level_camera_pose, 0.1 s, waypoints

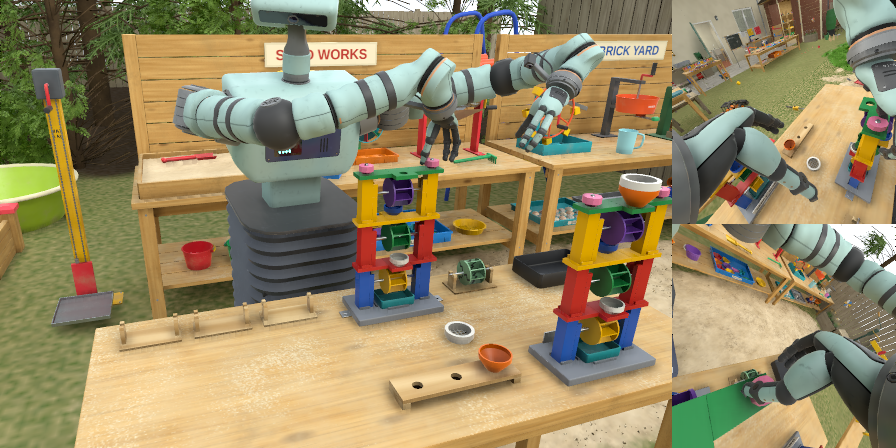R 221 263 1046, 0 100 1, 61 -1 79, 51, tips 35 3 102, 18 66 106, 3 67 105. L 366 210 998, -48 87 10, 21 0 98, 81, tips 13 10 103, 18 -89 104, 3 -90 105. Base. Camera 594, 0 37 93, 100 -1 0
R555566512500600501561499579051t500500500i500500500m500500500 L591553500452587510521500598081t500500500i500500500m500500500 B500500500

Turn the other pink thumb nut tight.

R557566510500600501561500579018t473534495m500499500 L593553500451587510520500598081
